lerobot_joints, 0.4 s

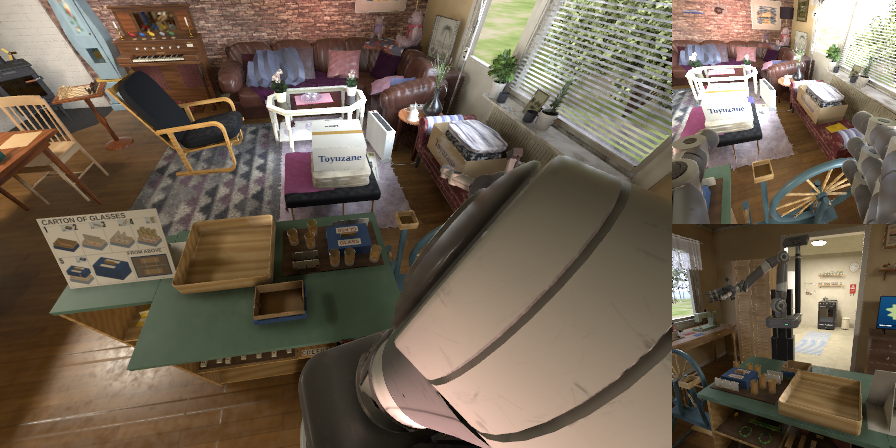R joints 55 -14 -11 142 101 44 -55, 407 -395 519, 84 -45 -29, -47 -88 1, 143, tips 0 -84 177, 30 81 179, 0 81 179, -30 81 179. Torso joints 866. Base. Camera 20 116 916, 63 -19 -75, -29 -96 -1
{"j1.pos": 55.0, "j2.pos": -13.8, "j3.pos": -10.8, "j4.pos": 142.4, "j5.pos": 101.0, "j6.pos": 44.0, "j7.pos": -55.0, "grip.pos": 94, "thumb_x.pos": 0.0, "thumb_y.pos": -84.4, "thumb_z.pos": 176.7, "index_x.pos": 30.3, "index_y.pos": 81.4, "index_z.pos": 178.7, "middle_x.pos": 0.0, "middle_y.pos": 81.4, "middle_z.pos": 178.7, "ring_x.pos": -30.3, "ring_y.pos": 81.4, "ring_z.pos": 178.7, "t1.pos": 865.8, "forward.pos": 0.0, "left.pos": 0.0, "turn_left.pos": 0.0}

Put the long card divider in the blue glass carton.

{"j1.pos": 51.0, "j2.pos": -11.4, "j3.pos": 1.3, "j4.pos": 141.0, "j5.pos": 126.3, "j6.pos": 22.0, "j7.pos": -57.9, "grip.pos": 75, "thumb_x.pos": 0.0, "thumb_y.pos": -72.8, "thumb_z.pos": 176.1, "index_x.pos": 30.3, "index_y.pos": 63.0, "index_z.pos": 178.0, "middle_x.pos": 0.0, "middle_y.pos": 63.0, "middle_z.pos": 178.0, "ring_x.pos": -30.3, "ring_y.pos": 63.0, "ring_z.pos": 178.0, "t1.pos": 865.8, "forward.pos": -0.1, "left.pos": 0.0, "turn_left.pos": 0.0}
